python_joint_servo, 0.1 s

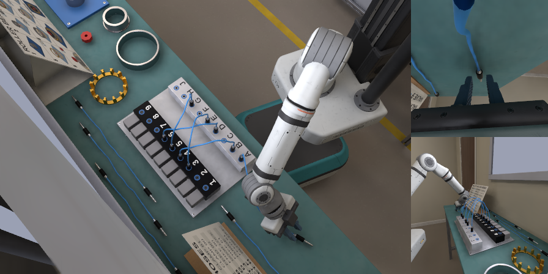R joints -40 33 101 54 56 58, 387 472 35, -39 55 -74, -81 -59 -1, 25. Torso joints 412. Base. Camera 719 547 1195, -16 -35 -92, -93 37 2
arm.servo_j([-0.702, 0.583, 1.770, 0.942, 0.970, 1.013])
arm.gripper.move(0.025)
torso.move(0.412)
base.move(0.000, 0.000, 0.000)

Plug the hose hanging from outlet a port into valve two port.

arm.servo_j([-0.726, 0.616, 1.768, 0.967, 0.944, 0.989])
